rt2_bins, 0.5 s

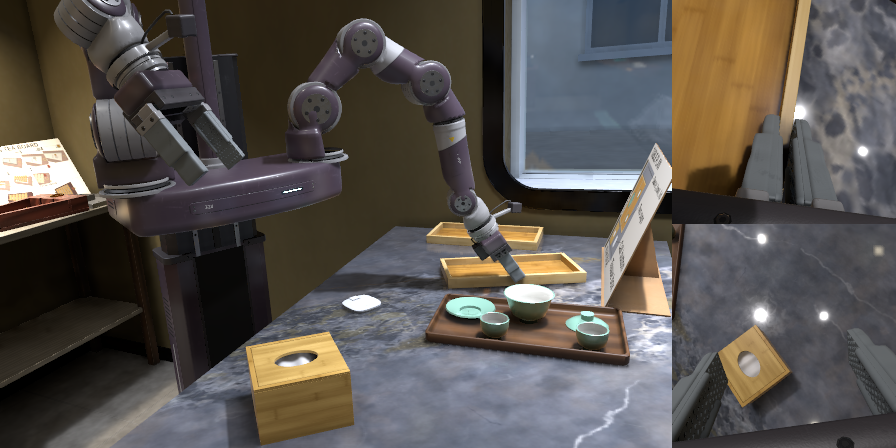R 418 -177 417, 43 39 -81, 67 -74 -1, 94. L 275 575 32, 34 44 -83, 79 -61 0, 10. Base. Camera 1040 -410 503, -81 52 -26, 56 83 -8

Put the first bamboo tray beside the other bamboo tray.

0 128 128 128 128 128 128 0 84 133 153 128 127 103 253 128 128 128
